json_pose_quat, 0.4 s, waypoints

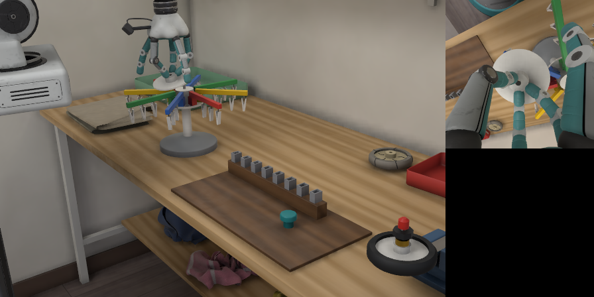R 438 124 1040, 0 -1 -100, 89 46 0, 18, tips 0 -18 145, 89 -29 145, 11 13 144, -10 12 144, -88 -29 145. Base. Camera 73 -1281 1387, 31 88 -36, 94 -35 -5
{"arm": {"position": [0.438, 0.124, 1.040], "rotation": [0.004, 0.520, 0.854, -0.003], "gripper": 0.018, "thumb": [0.000, -0.018, 0.145], "index": [0.089, -0.029, 0.145], "middle": [0.011, 0.013, 0.144], "ring": [-0.010, 0.012, 0.144], "little": [-0.088, -0.029, 0.145]}, "base": [0.000, 0.000, 0.000]}

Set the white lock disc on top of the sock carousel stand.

{"arm": {"position": [0.484, 0.222, 1.053], "rotation": [0.000, 0.520, 0.854, 0.000], "gripper": 0.003, "thumb": [0.000, 0.001, 0.133], "index": [0.088, -0.029, 0.146], "middle": [-0.002, 0.001, 0.135], "ring": [0.001, 0.001, 0.136], "little": [-0.089, -0.029, 0.145]}}
